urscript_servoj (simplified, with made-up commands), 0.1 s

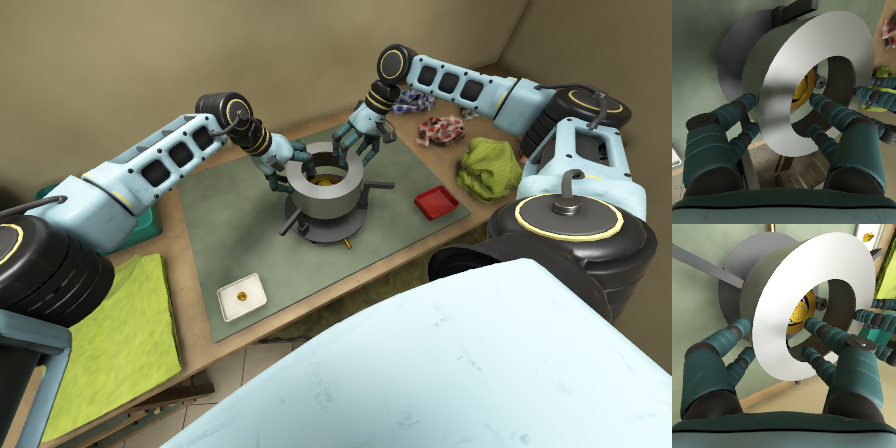R joints 60 73 -64 92 107 -77 -69, 481 -329 214, 6 46 -89, 11 88 46, 53, tips 19 -40 131, 19 29 131, -19 29 130, -19 -41 131. L joints 84 -10 -91 50 -77 64 -41, 501 -191 214, -5 -46 -89, -10 -88 46, 54, tips 19 34 131, 19 -36 131, -19 -36 131, -19 34 131. Torso joints 779. Base. Head -34 59. Camera 111 -41 664, 42 -29 -86, -56 -83 0
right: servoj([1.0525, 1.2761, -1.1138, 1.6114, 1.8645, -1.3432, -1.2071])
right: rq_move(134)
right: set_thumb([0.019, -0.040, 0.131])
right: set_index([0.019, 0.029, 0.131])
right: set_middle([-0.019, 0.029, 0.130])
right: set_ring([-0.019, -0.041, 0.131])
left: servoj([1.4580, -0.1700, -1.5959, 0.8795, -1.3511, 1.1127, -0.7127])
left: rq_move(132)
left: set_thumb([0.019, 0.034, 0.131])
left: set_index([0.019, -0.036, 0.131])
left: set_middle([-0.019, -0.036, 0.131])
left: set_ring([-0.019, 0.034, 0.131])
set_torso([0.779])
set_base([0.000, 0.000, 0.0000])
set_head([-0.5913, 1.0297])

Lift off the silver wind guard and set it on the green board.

right: servoj([1.1388, 1.2672, -1.0550, 1.6310, 1.8892, -1.4622, -1.1317])
right: rq_move(176)
right: set_thumb([0.019, -0.030, 0.131])
right: set_index([0.019, 0.025, 0.130])
right: set_middle([-0.019, 0.025, 0.130])
right: set_ring([-0.019, -0.027, 0.130])
left: servoj([1.5492, -0.1490, -1.5400, 0.9174, -1.3120, 1.1857, -0.6780])
left: rq_move(168)
left: set_index([0.019, -0.022, 0.129])
left: set_middle([-0.019, -0.020, 0.129])
left: set_ring([-0.019, 0.034, 0.132])
set_base([0.000, 0.000, 0.0003])
